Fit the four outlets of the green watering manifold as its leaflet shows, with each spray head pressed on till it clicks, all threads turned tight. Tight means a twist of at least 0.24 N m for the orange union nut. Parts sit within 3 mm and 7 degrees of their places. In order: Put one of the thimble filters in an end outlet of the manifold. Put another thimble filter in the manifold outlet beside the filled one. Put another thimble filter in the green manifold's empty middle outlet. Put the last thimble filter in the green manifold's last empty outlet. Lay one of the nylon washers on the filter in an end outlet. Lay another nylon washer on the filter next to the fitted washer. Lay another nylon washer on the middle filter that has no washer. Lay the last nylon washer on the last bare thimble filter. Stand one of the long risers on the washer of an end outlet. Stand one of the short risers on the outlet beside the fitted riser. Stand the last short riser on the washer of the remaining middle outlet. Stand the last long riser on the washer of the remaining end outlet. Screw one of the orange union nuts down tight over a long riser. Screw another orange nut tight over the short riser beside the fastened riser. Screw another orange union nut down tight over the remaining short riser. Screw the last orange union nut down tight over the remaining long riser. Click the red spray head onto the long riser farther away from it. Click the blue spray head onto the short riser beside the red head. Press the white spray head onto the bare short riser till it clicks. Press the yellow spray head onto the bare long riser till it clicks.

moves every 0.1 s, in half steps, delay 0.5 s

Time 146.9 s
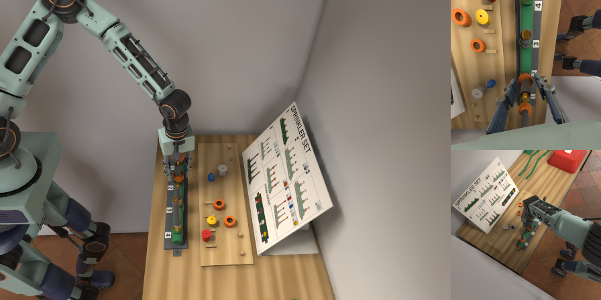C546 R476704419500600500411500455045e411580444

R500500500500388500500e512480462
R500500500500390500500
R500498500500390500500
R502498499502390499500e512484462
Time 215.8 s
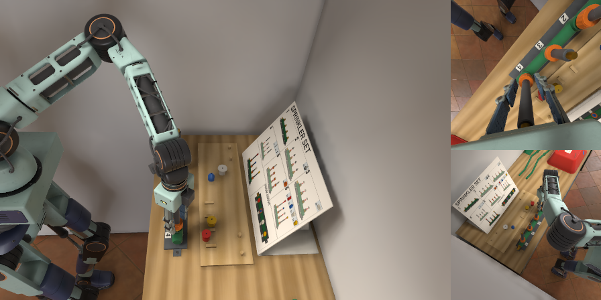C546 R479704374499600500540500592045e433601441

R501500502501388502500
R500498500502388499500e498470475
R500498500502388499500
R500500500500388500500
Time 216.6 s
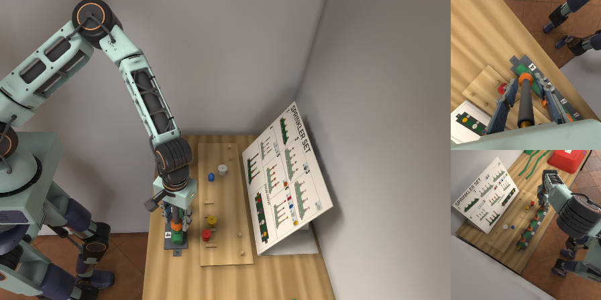C546 R480703374499600500404499530045e432588432

R500498500501388502500
R500498500500390500500e495474463
R500498500502390499500
R500500500500388500500
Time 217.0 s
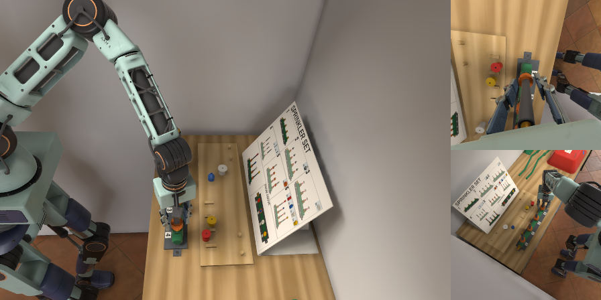C546 R480704374500600500415500448045e431581425

R500500500500388500500e497480462
R498500501501388502500
R500500500500390500500
R502500499502388499500e496484460
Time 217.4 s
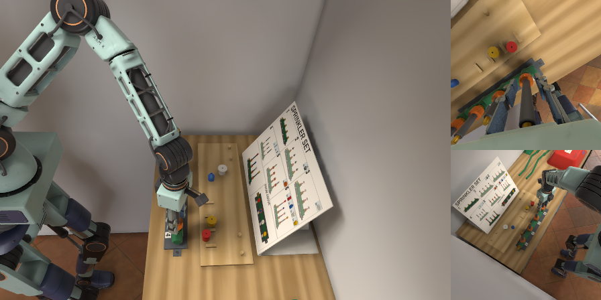C546 R480703374499600500483500401045e430574417

R500500500500388500500
R501500502500388500500
R500500500500390500500
R500498500500388500500
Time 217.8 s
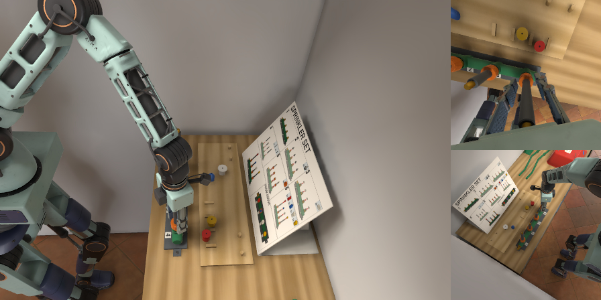C546 R479703374499600500571500429045e429568405

R500498500500396500500e497492467
R500500500500436500500
R500500500500478500500
hold
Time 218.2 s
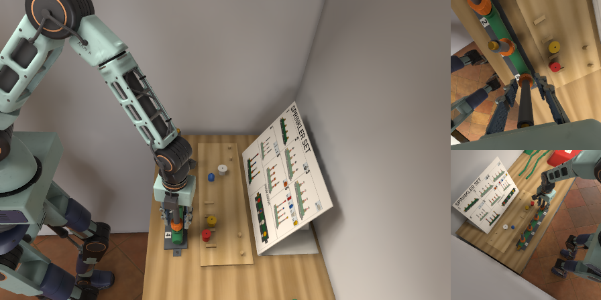C546 R480704374499600500600501495045e429566399

hold
R500500500502502499460
R500500500500502500460
R500500500500500500460
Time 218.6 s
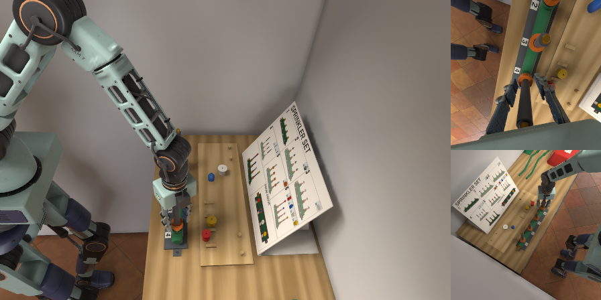C546 R480703374500600499579501561045e428565392

hold
hold
hold
R500500500500500500460
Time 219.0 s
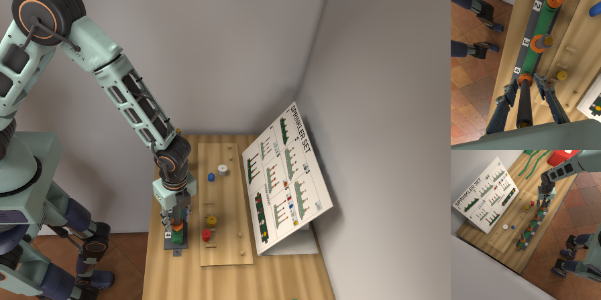C546 R480703374500600500579500562045e428564392

R503500501500500500464
hold
hold
R503500501500508500500
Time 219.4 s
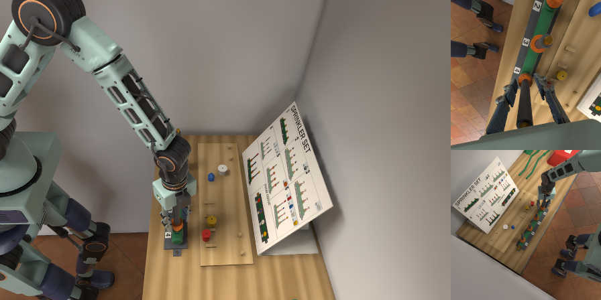C546 R480703374500600500579500562039e428564391

R503500501500548500500
R503500501500590500500e503508533
R501502502500608500500
R501502502500612500500
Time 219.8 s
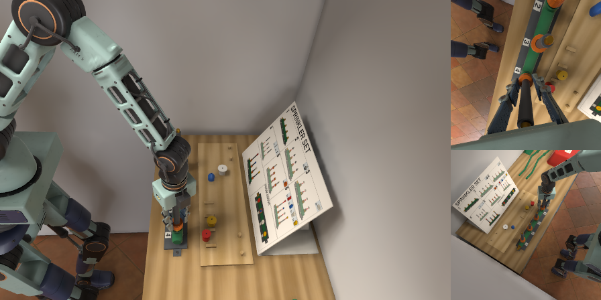C546 R479703374499600500579501562034e428565392

R500502500500612500500e505514546
R500502500498612501500
R500502500498614501500
R500502500500614500500
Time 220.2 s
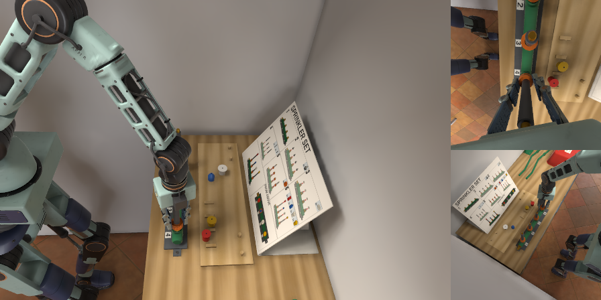C546 R479703374499600500595501531034e428565395

R500502500500612500500e504522544
R500502500498612501500
R500502500498612501500
R498502501500612500500e506526545
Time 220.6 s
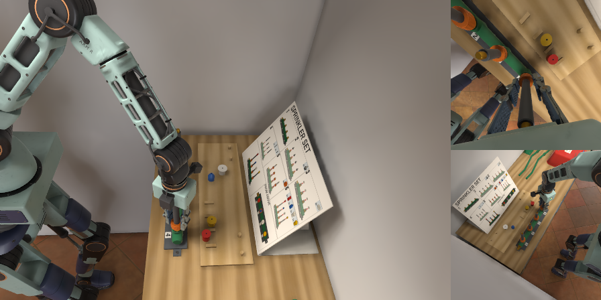C546 R480703374500600500587500450034e429568404

R498502501498612501500
R498502501498612501500
R498502501498614501500e502532540
R499502503498612501500
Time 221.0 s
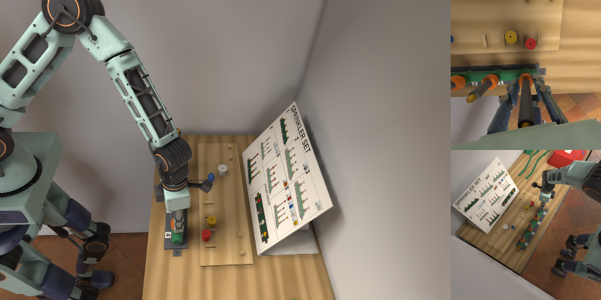C546 R480703374500600500519500402034e430572413

R499502503498612501500e504538540
R499502503499612503500
R499502503499612503500e506538534
R499502503501612502500
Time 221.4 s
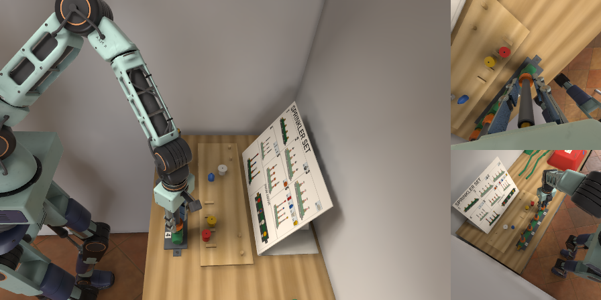C546 R480703374500600500439500421034e431578421

R499502503501612502500e505538531
R501502502499614503500
R501502502499612503500
R501502502500612500500e503534523
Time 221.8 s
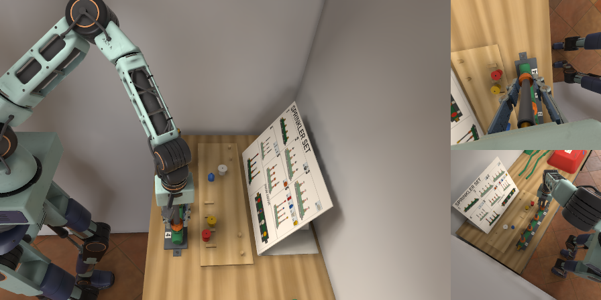C546 R480703374500600500400500493034e432585429

R500502500500612500500
R500502500500614500500e503532518
R500502500500612500500
R500502500498604501500e502528514
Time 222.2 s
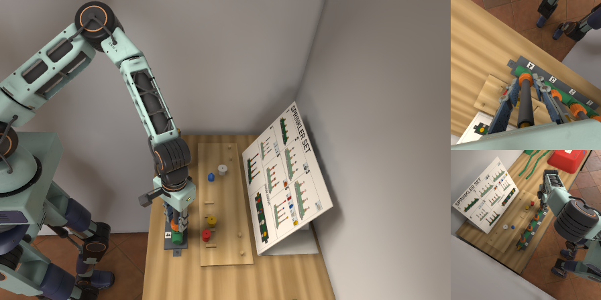C546 R480703374500600500429500570034e433592436

R500502500498564501500
R500502500498524501500
hold
hold
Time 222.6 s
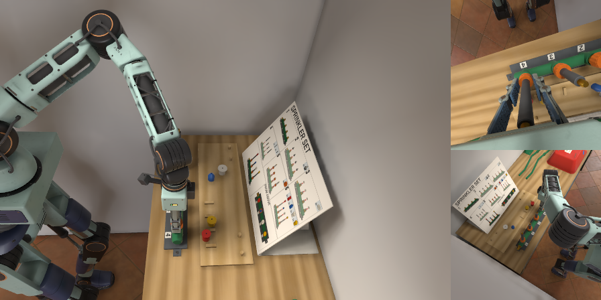C546 R480703374499600500506500600034e433599440

R500502500498500501511
hold
hold
hold
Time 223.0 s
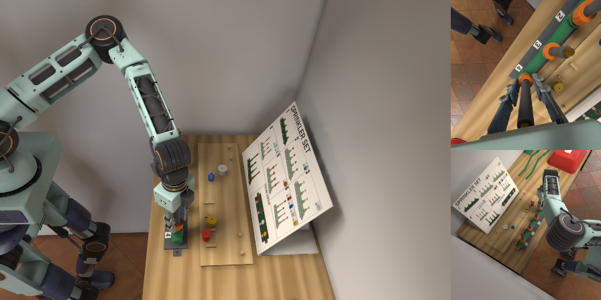C546 R480704374499600501553500585034e434603442

R500500500500492500500
R500500500500452500500
R500500500500410500500e500480489
R500498500502392499500
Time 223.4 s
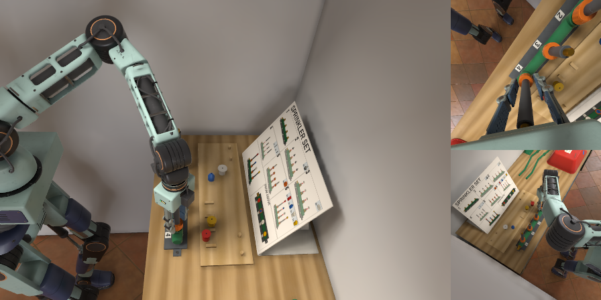C546 R480704374499600500553500585046e434603442

R500500500502390499500e499472483
R499500498500388500500
R500500500500388500500e497472482
R500498500500388500500
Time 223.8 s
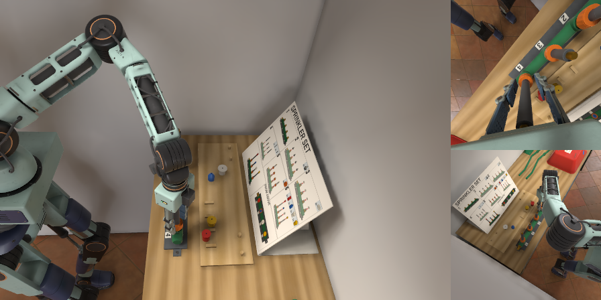C546 R480704374499600500540501592046e433601441

R500500500500388500500e499470477
R500500500500386500500
R500500500500388500500e499470472
R500498500501388502500
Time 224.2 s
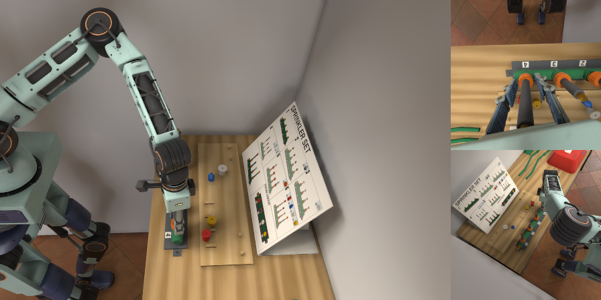C546 R479704374499600500449500586046e433594437

R500498500501388502500e499470468
R503500501502386499500
R500500500502388499500e496470465
R500500500500390500500
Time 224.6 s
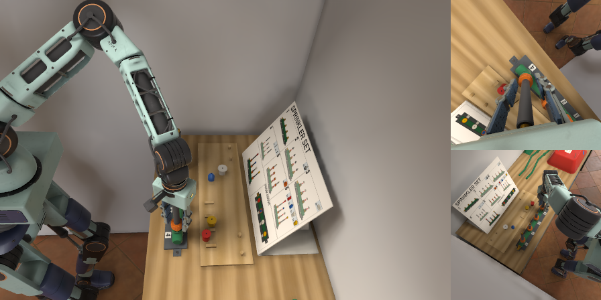C546 R480704374500600500402500519046e432587431

R500500500500388500500
R500498500500388500500e498472460
R500498500500388500500
R500500500501388502500
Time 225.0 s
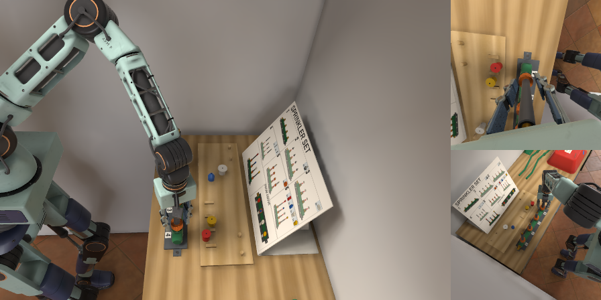C546 R480704374500600500421500439046e432580424

R500500500501388502500e498480460
R500500500502390499500
R501500502502388499500e496482460
R500500500500388500500
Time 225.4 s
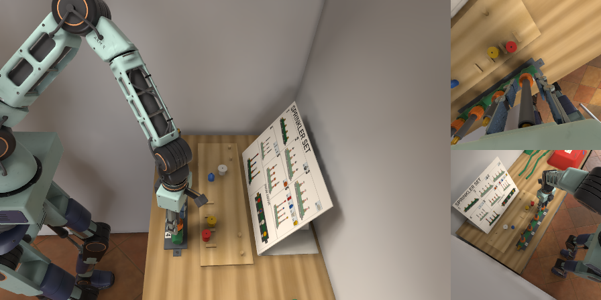C546 R480704374500600500483500402046e431575417

R500500500500388500500
R500498500500388500500
R499498498500388500500e495488463
R500500500500390500500
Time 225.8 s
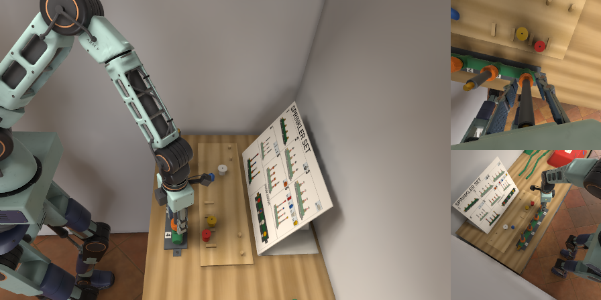C546 R480704374499600500562501422046e430570408

R500500500502396499500
R500500500502436499500
R500500500500478500500
hold
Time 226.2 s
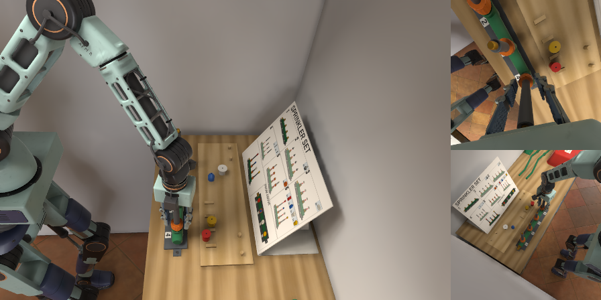C546 R480704374499600500600501495046e429567399

hold
R500500500500500500460
R500500500500500500460
R500500500500500500460
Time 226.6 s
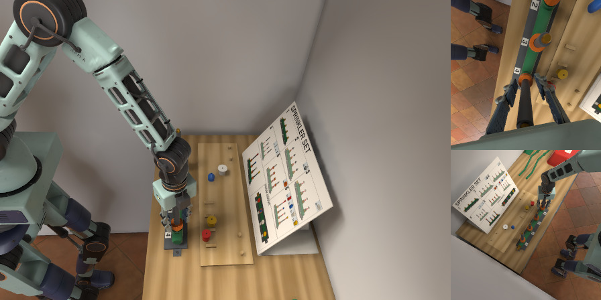C546 R480704374500600500579500561046e428565391

R502500499500500500465
hold
hold
R503500501500508500500e501502508
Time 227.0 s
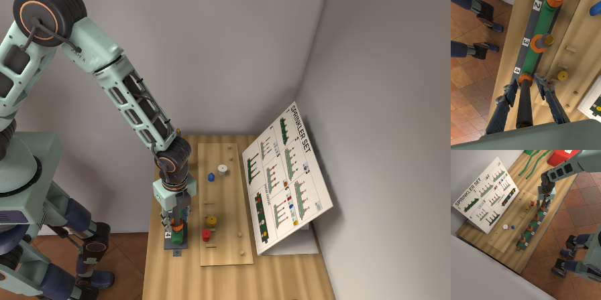C546 R480704374499600500579501562044e428565392

R503500501500548500500e501504523
R503500501500590500500
R502500499500610500500
R500500500500612500500e504512544
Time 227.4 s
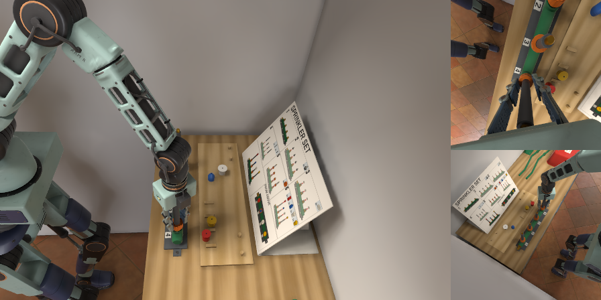C546 R479704374499600500578501562034e428565392

R500500500500612500500
R500500500498612501500
R500500500498612501500
R500500500498612501500e505520548
